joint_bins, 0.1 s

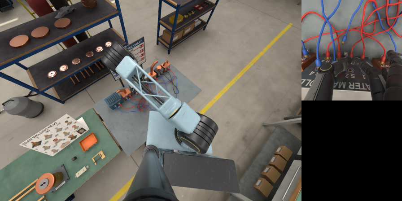R joints -57 72 -26 100 -106 -26 19, 575 373 129, 3 3 -100, -75 67 0, 0, tips 0 -11 176, 30 107 170, 0 8 178, -30 106 171. Torso joints 899. Base. Head 5 68. Camera -2 210 1175, 38 4 -92, 10 -100 0

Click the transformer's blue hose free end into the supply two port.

129 128 129 130 130 128 130 0 128 125 128 128 132 126 128 131 128 128 132 126 128 128 128 128 128 128
